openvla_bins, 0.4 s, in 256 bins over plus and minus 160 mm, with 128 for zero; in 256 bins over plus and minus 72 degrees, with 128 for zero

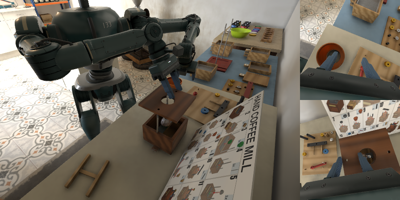R 91 -32 544, 42 85 30, -57 51 -64, 49. L 197 -131 836, 23 40 89, 90 27 -35, 74. Base. Camera 512, -2 -79 -62

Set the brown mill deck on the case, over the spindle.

126 132 129 128 128 128 91 128 128 128 128 128 128 171 128 128 128
